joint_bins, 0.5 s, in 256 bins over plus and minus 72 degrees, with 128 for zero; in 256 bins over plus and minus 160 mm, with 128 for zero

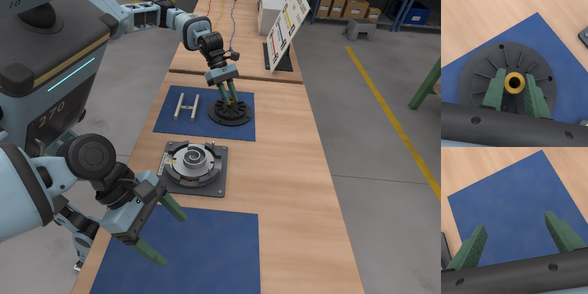R joints 146 60 -114 128 -119 69 77, 538 -266 133, 62 -2 -79, -3 -100 0, 82. L joints 78 79 -53 122 -103 48 6, 514 320 55, 53 -38 -76, -59 -81 0, 26. Torso joints 342. Camera 666 -481 606, -16 70 -70, 96 27 6

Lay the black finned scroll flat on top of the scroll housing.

128 128 128 128 128 128 128 189 136 127 135 133 130 141 137 0 128
